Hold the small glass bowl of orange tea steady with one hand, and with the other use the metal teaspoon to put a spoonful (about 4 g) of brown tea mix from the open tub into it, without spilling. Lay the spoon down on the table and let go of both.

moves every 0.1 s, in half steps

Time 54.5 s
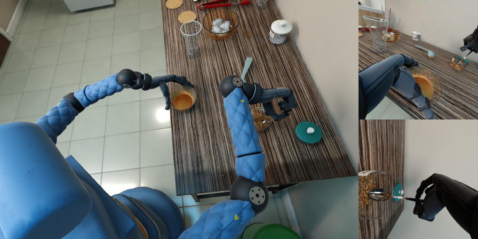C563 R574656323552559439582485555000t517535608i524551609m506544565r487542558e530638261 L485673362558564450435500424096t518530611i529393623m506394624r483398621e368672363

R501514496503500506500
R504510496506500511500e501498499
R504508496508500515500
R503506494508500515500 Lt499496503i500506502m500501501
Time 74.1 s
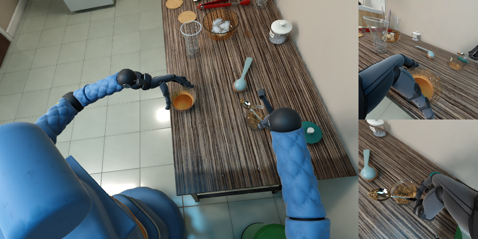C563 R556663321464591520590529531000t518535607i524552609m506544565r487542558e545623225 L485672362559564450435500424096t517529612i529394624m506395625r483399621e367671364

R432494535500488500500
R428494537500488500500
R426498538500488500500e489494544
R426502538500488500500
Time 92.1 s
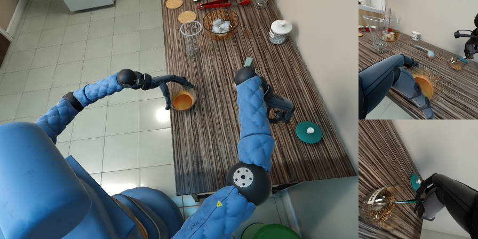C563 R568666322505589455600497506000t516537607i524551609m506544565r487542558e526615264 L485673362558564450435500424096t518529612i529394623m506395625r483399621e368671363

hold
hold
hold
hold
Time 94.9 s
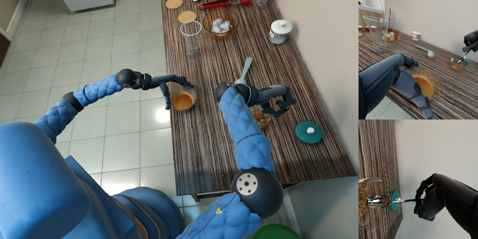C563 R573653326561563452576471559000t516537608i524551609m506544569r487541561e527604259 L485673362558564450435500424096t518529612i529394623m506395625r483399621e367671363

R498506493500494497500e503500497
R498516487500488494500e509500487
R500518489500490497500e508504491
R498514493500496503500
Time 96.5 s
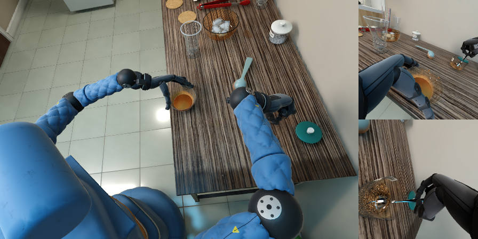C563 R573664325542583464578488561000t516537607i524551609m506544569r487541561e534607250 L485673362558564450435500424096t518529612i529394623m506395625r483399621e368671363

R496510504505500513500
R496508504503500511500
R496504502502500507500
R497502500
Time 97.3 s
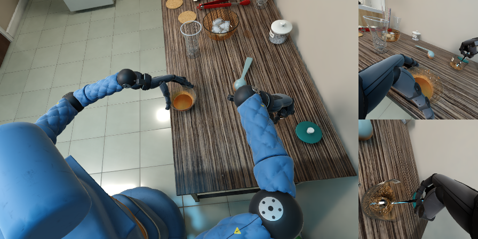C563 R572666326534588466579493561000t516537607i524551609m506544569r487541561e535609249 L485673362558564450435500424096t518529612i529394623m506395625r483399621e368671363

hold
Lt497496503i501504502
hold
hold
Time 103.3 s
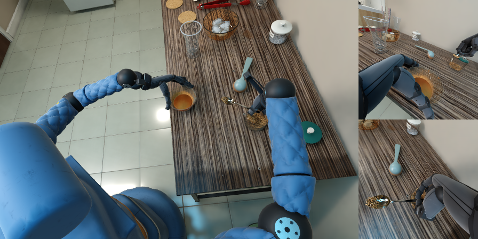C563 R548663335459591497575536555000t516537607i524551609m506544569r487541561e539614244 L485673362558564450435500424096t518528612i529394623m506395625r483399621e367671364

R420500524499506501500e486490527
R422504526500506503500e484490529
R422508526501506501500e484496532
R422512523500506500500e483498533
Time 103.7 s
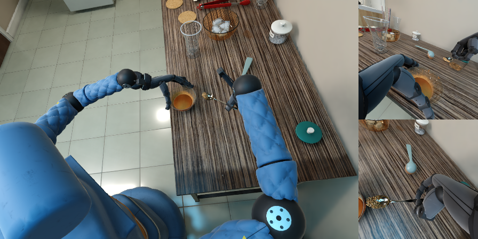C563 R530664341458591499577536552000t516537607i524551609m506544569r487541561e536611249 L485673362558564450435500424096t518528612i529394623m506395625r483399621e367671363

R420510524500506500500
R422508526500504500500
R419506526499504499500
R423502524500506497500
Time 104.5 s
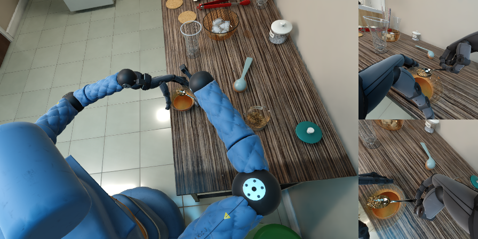C563 R506667348460592501581535547000t516537607i524551609m506544569r487541561e528610260 L485673362558564450435500424096t518528612i529394623m506395625r483399621e368671363

hold
hold
R500494500508498488500e497486497
R501490499517496475500
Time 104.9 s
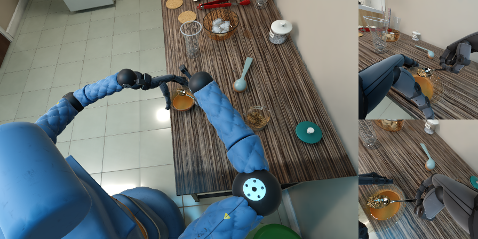C563 R507667349463593503582531548000t516537607i524551609m506544569r487541561e528608260 L485673362558564450435500424096t518528612i529394623m506395625r483399621e368671364

R500488497522494471500
R500490497520494472500
R500490497520494472500
R499488499519494471500
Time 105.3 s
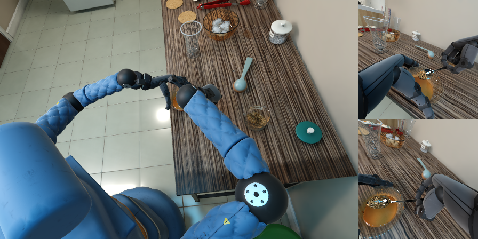C563 R508665349484597517583504555000t516537607i524551609m506544569r487541561e529604257 L485673362558564450435500424096t518528612i529394623m506395625r483399621e368671364

R497488497519494471500 Lt497496502i500504501
R496486499517494470500
R497486500517492470500e488484508
R496486502517492470500e489490509
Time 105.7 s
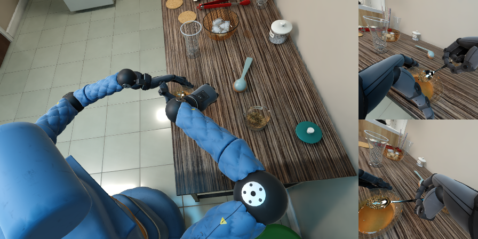C563 R508663350502596528579481558000t516537607i524551609m506544569r487541561e527601257 L485673362558564450435500424096t518528612i529394623m506395625r483399621e368671364

R494484500516494471500e492496509
R494486500516492471500e489496512
R494486500517490470500
R494484500516488471500
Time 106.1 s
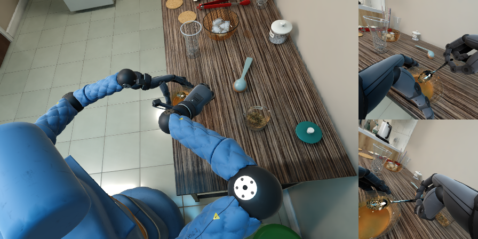C563 R507660351524587543566453558000t516537607i524551609m506544569r487541561e525599259 L485673362558564450435500424096t518528612i529394623m506395625r483399621e368671363

R493482502513488471500 Li500505502
R493484502514488470500
R493484502516486471500e490498510
R493486502514486473500e492498509
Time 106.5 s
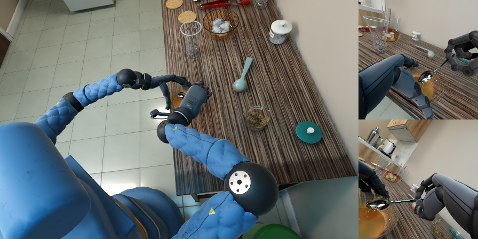C563 R506656352537574556547433557000t516537607i524551609m506544569r487541561e523598260 L485673362558564450435500424096t518528612i529394623m506395625r483399621e368671363

R493486502510488477500e507514501
R497486500508492483500e515528498
R511482491502500491500
R525476482496508499500
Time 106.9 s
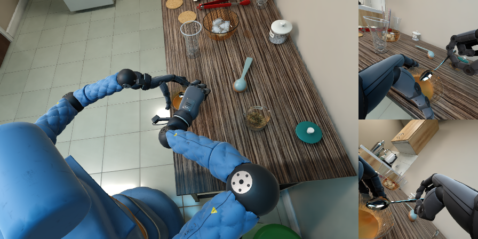C563 R507653352543566562535425556000t516537607i524551609m506544569r487541561e525601259 L485673362558564450435500424096t518528612i529394623m506395625r483399621e368671363

R541466473487516502500
R554464465482522505500e504466466
R555470464479526505500e502464469
R551478468479528505500e497476483
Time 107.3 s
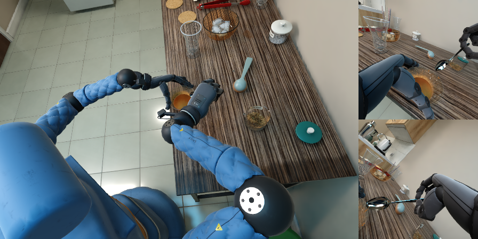C563 R518647345550574546545433559000t516537607i524551609m506544569r487541561e526593252 L485672362558564450435500424096t517528612i529394623m506395625r483399621e368671363

R548482471479528505500e495482490
R549484474479528505500e495486493
R547482473479528505500e493486496
R547486473476528505500e494492500
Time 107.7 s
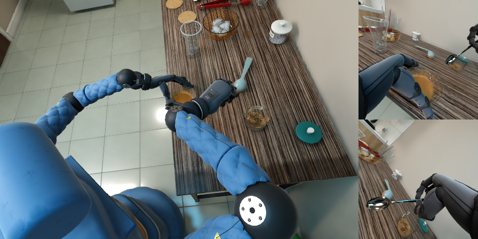C563 R529644338554581522561445557000t516537607i524551609m506544569r487541561e525589250 L485673362558564450435500424096t518528612i529394623m506395625r483399621e368671364

R547484473478528504500e492490503
R547486473479528505500
R551490474479528505500
R554492474479528505500
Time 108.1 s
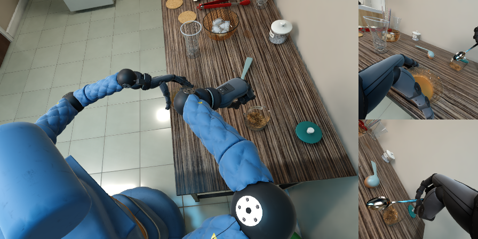C563 R540641332553585496574457551000t516537607i524551609m506544569r487541561e524588250 L485672362558564450435500424096t517528612i529394623m506395625r483399621e368671364

R556494475479528505500
R556496475479526505500
R556498475478526504500e493514526
R558498475478528504500e490516529
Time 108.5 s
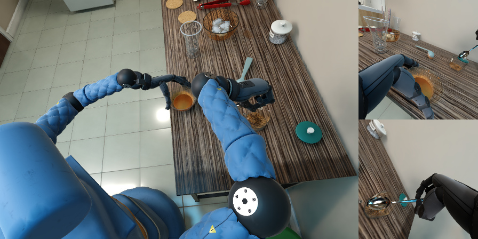C563 R553641326546584471585468541000t516537607i524551609m506544569r487541561e523590253 L485672362558564450435500424096t517528612i529394623m506395625r483399621e368671363

R558500475480528504500e491524536
R558506475479528505500e490530537
R561514478479526505500
R557518479480524504500
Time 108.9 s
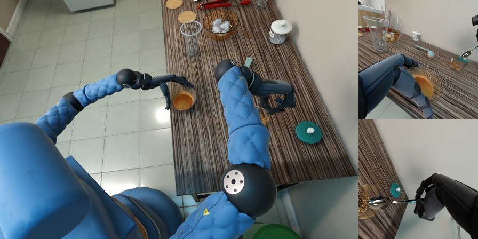C563 R566643321534579448594477526000t516537607i524551609m506544569r487541561e521596261 L485672362558564450435500424096t517528612i529394623m506395625r483399621e368671364

R535512486489516500500
Lt499497502
hold
R499498499500498500500
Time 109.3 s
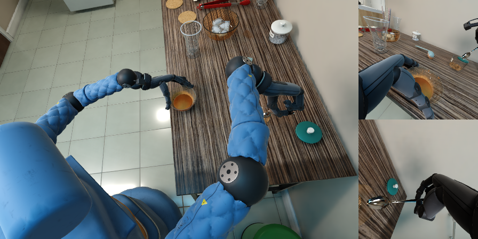C563 R571644319529576442596478520000t516537607i524551609m506544569r487541561e520599264 L485672362558564450435500424096t518528612i529394623m506395625r483399621e368671364

hold
hold
hold
hold
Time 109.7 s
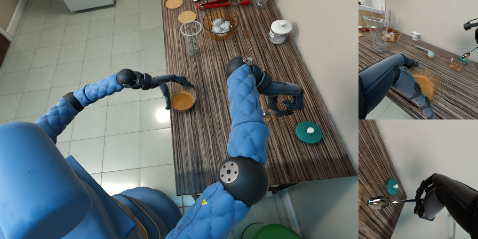C563 R571645319530576442595479521000t516537607i524551609m506544569r487541561e520599264 L485673362558564450435500424096t518528612i529394623m506395625r483399621e368671364

hold
R498500496
R497518497501502501500
R496538502503506503500
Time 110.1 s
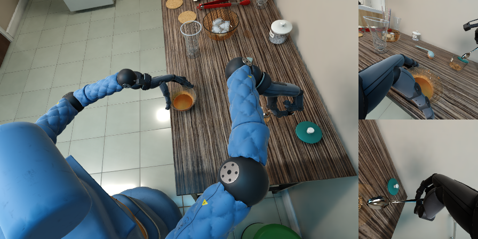C563 R571646319529576442596479520000t516537607i524551609m506544569r487541561e521600264 L485672362558564450435500424096t518528612i529394623m506395625r483399621e368671364

R494546503503506503500
R496544502503504503500e506542514
R497536500503504503500
R499528499503502503500
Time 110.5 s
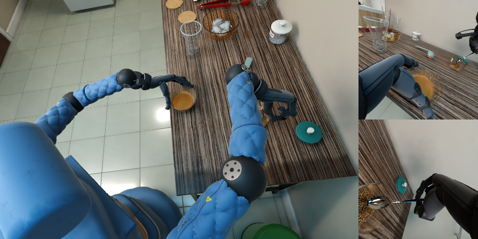C563 R570656320525578442597481516000t516537607i524551609m506544569r487541561e522607266 L485673362558564450435500424096t518528612i529394623m506395625r483399621e367671363

R499520499503500503500
R500518497503500503500
R500516497504500504500
R499512499506500505500
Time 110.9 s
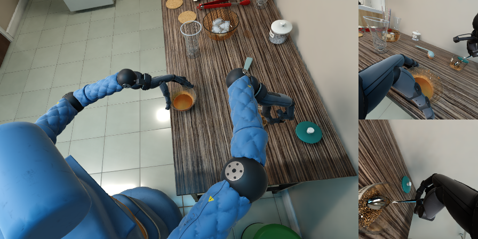C563 R570661320523580444597483515000t516537607i524551609m506544569r487541561e523610266 L485673362558564450435500424096t518529612i529394623m506395625r483399621e367671363

R499512499507500507500
R497512500509500508500
R496510499510500510500
R494510500510500510500
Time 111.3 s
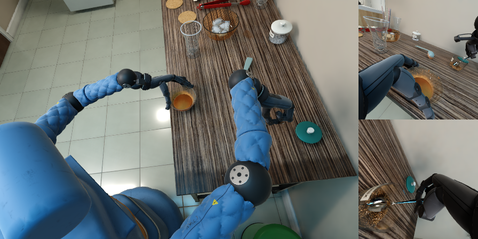C563 R569664321518585450598488514000t516537607i524551609m506544569r487541561e525610264 L485673362558564450435500424096t518528612i529394623m506395625r483399621e367671363

R494510500509500508500 Lt497496502i500504501
R494508500507500507500
R497504500506500505500
hold
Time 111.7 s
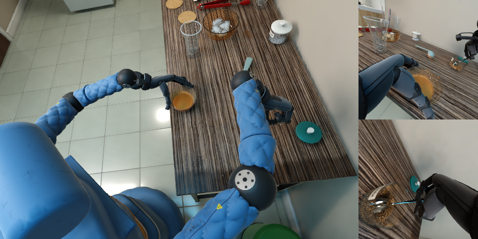C563 R568666322513588455599493514000t516537607i524550609m506544569r487541561e527611262 L485673362558564450435500424096t518528612i529394623m506395625r483399621e367671363

hold
hold
hold
hold
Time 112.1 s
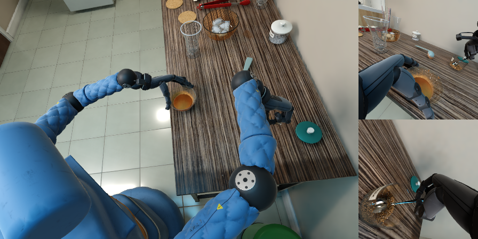C563 R568666322512588455599493514000t516537607i524550609m506544569r487541561e527611262 L485673362558564450435500424096t518528612i529394623m506395625r483399621e368671363

hold
hold
hold
hold
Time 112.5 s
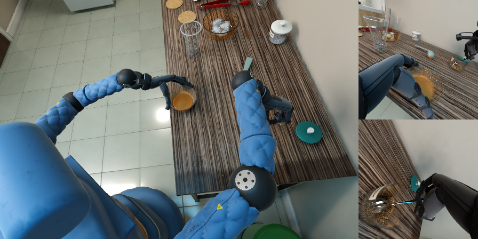C563 R568666322513588455599493514000t516537607i524550609m506544569r487541561e527611262 L485673362558564450435500424096t518528612i529394623m506395625r483399621e368671363

hold
hold
hold
hold
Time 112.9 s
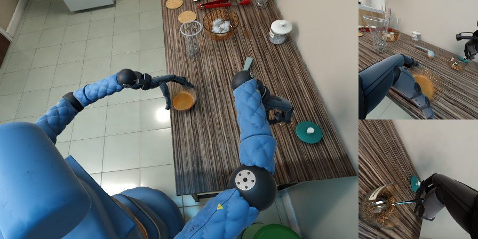C563 R568666322513588455599493514000t516537607i524550609m506544569r487541561e527611262 L485673362558564450435500424096t518528612i529394623m506395625r483399621e368671363

hold
hold
hold
hold
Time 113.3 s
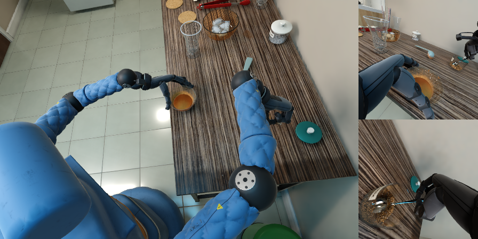C563 R568666322513588455599493514000t516537607i524550609m506544569r487541561e527611262 L485673362558564450435500424096t518528612i529394623m506395625r483399621e368671363

hold
hold
hold
hold
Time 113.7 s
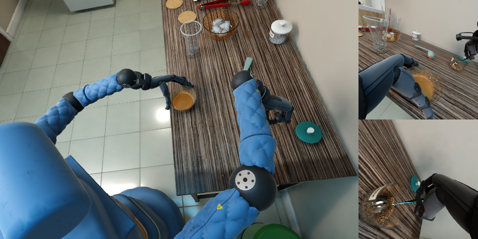C563 R568666322513588455599493514000t516537607i524550609m506544569r487541561e527611262 L485673362558564450435500424096t518528612i529394623m506395625r483399621e368671363

hold
hold
hold
hold
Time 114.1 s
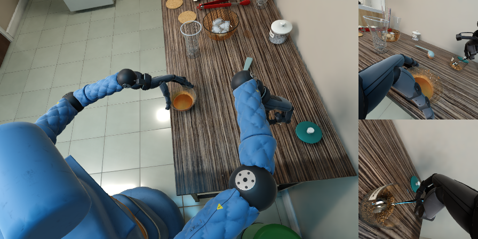C563 R568666322513588455599493514000t516537607i524550609m506544569r487541561e527611262 L485673362558564450435500424096t518528612i529394623m506395625r483399621e368671363

hold
hold
hold
hold
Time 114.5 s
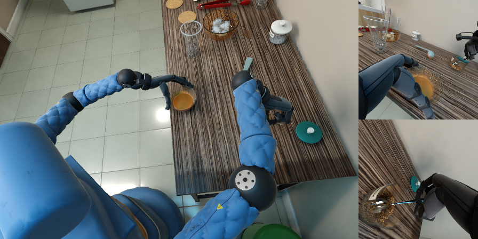C563 R568666322513588455599493514000t516537607i524550609m506544569r487541561e527611262 L485673362558564450435500424096t518528612i529394623m506395625r483399621e368671363

hold
hold
hold
hold
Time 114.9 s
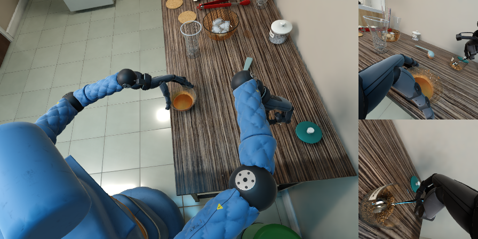C563 R568666322513588455599493514000t516537607i524550609m506544569r487541561e527611262 L485673362558564450435500424096t518528612i529394623m506395625r483399621e368671363

hold
hold
hold
hold
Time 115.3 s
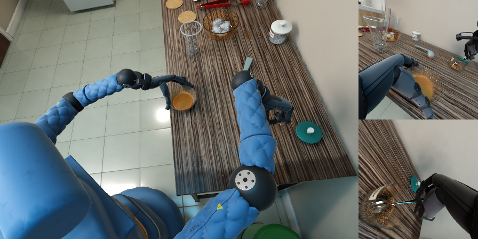C563 R568666322513588455599493514000t516537607i524550609m506544569r487541561e527611262 L485673362558564450435500424096t518528612i529394623m506395625r483399621e368671363

Lt497497502i500505502
hold
R500498494503500503500
R504498493510500507500
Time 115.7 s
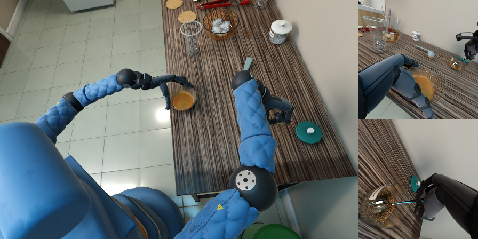C563 R568666322512589456599494514000t516537607i524550609m506544569r487541561e527611261 L485672362558564450435500424096t517529612i529394624m506395625r483399621e368671363

R507498490513500509500
R507498490513500512500
R507498490513500512500
R507498490513500512500
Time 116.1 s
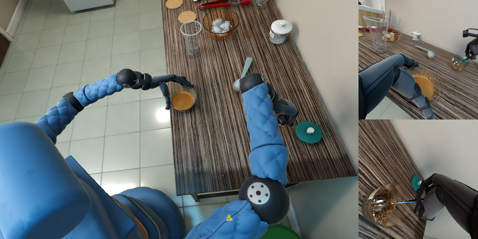C563 R569667321505593463599500513000t516537607i524550609m506544569r487541561e532610255 L485672362558564450435500424096t517529612i529394624m506395625r483399621e367671363

R505500491515500516500e513502480
R508502491516500518500e515504475
R508504491518500519500e517512472
R505504491521500522500e519514468
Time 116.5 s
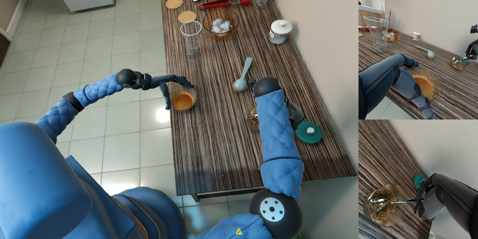C563 R571668319491597476598513514000t516537607i524550609m506544569r487541561e536610249 L485672362558564450435500424096t517529612i529394624m506395625r483399621e368671364

R507504490522500523500e518514465
R507504490524500525500
R510498490525498526500
R515488487525498526500
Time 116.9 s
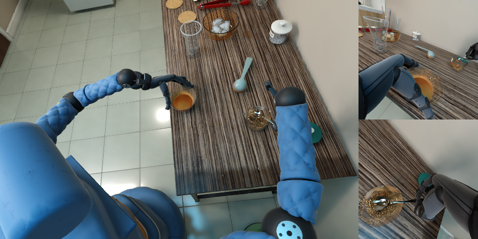C563 R572669318472596493594528519000t516537607i524550609m506544569r487541561e540613240 L485672362558564450435500424096t517529612i529394624m506395625r483399621e368671364

R510482493522494523500
R494480503518490519500 Lt499496502i500504501
R476480514512490514500
R458486521507492510500
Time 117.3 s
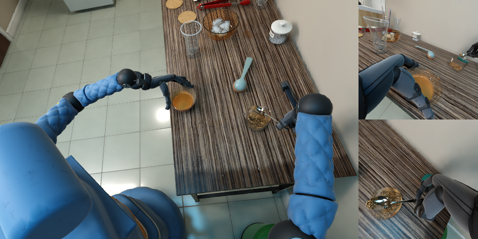C563 R571665319458591504588539528000t516537607i524550609m506544569r487541561e542616235 L485672362559564450435500424096t517529612i529395624m506395625r483399621e368671364

R443490526504492504500e495494514
R436490531503494503500
R432488532501494501500
R429494532500494500500
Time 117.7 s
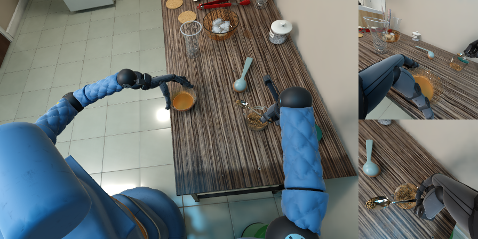C563 R557663326456590503585541534000t516537607i524550609m506544569r487541561e541614238 L485672362559564450435501424096t517529611i529396624m506395625r483399621e367671363

R426494533500494500500
R423494533500494500500e487494532
R422498534500494500500e484492537
R424502536500494500500e482494540
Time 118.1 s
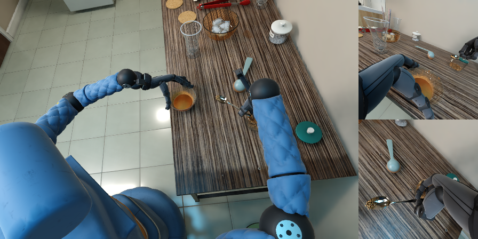C563 R541663333456590501583540538000t516537607i524550609m506544569r487541561e539612243 L485672362559564450435501424096t517529611i529396624m506395625r483399621e368671363

R424506536500494500500
R423508533501494501500
R423512533501492501500
R424512536500492500500
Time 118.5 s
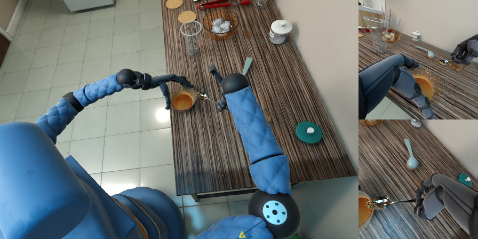C563 R524665341456590499581541542000t516537607i524550609m506544569r487541561e534612252 L485672362559564450435501424096t517529612i529396624m506395625r483399621e367671363

R421508536499494499500e468498552
R421504536499496499500
R442500525500496497500
R475498509
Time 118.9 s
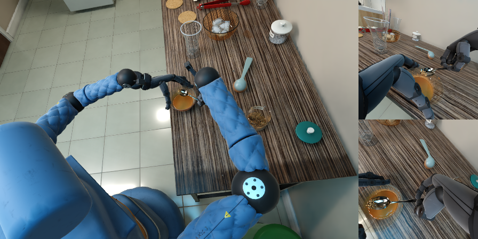C563 R508667348457590496580540545000t516537607i524550609m506544569r487541561e528612261 L485672362559564450435501424096t518529612i529396624m506395625r483399621e368671364

hold
Lt499495503i500502500
hold
R500498497
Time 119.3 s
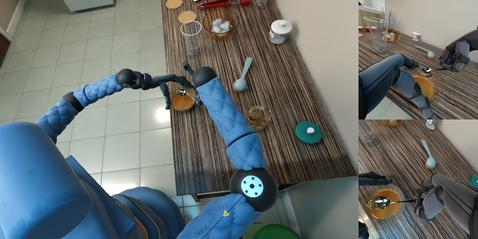C563 R507667349458590496580539545000t516537607i524550609m506544569r487541561e527611262 L485672362559564450435501424096t518529612i529396624m506395625r483399621e368671364

hold
hold
R499494499510496490500
R499490499519494477500
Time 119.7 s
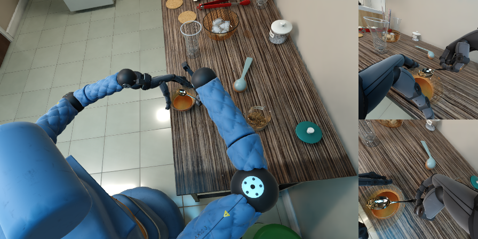C563 R507667349460592498581536547000t516537607i524550609m506544569r487541561e528611261 L485672362559564450435501424096t518529612i529396624m506395625r483399621e368671364

R497488497523494472500
R499488499523494472500
R499488499523492472500
R497488500522492474500e498482493
